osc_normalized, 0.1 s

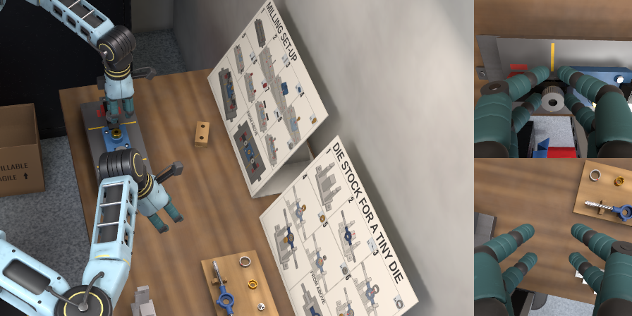R 463 -139 1036, 42 10 -90, 24 -97 0, 38, tips 19 -27 131, 19 27 131, -19 27 131, -19 -27 131. L 438 248 945, 0 0 -100, 1 -100 0, 7, tips 19 12 131, 19 -12 131, -19 -20 134, -19 20 134. Base. Camera 224 -1083 2387, 24 60 -76, 96 -28 8

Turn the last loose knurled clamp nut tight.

[0.000, 0.000, 0.000, 0.000, 0.000, 0.000, 0.32, 0.000, 0.000, 0.000, 0.000, 0.000, 0.000, 0.000, 0.000, 0.000, 0.000, 0.000, 0.000, 0.000, -0.010, 0.000, -0.001, -0.007, -0.122, 0.87, 0.000, 0.000, 0.000, 0.000, 0.000, 0.000, 0.000, 0.006, -0.006, 0.000, -0.007, -0.007, 0.000, 0.000, 0.000]
